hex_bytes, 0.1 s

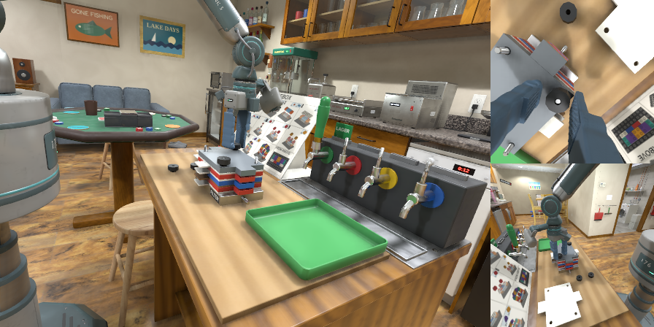R 0 177 741, 0 100 0, 57 0 82, 41. Camera 295, 3 30 95, 99 -10 0

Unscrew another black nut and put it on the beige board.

7CA7F77FC7FF801ADB8A0
